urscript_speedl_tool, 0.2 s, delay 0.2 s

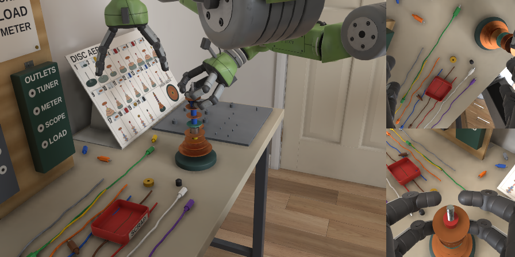R -31 340 859, -76 56 -33, -40 0 92, 17, tips 18 -17 130, 18 16 130, -18 15 130, -18 -15 130. L -150 240 834, 0 100 0, 99 0 12, 126, tips 18 74 146, 18 -74 147, -18 -74 147, -18 74 147. Base. Camera 520, -2 44 90, 100 4 0

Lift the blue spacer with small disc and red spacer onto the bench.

speedl(in_tool([0.000, 0.000, 0.000, 0.00, 0.00, 0.00]), a=5) # right
rq_move(246) # right
set_thumb([0.000, 0.013, 0.000]) # right
set_index([0.000, -0.020, 0.000]) # right
set_middle([0.000, 0.023, 0.001]) # right
set_ring([0.000, -0.023, 0.001]) # right
speedl(in_tool([0.000, 0.000, 0.000, 0.00, 0.00, 0.00]), a=5) # left
rq_move(0) # left
set_thumb([0.000, 0.000, 0.000]) # left
set_index([0.000, 0.000, 0.000]) # left
set_middle([0.000, 0.000, 0.000]) # left
set_ring([0.000, 0.000, 0.000]) # left
set_base([0.000, 0.000, 0.00])
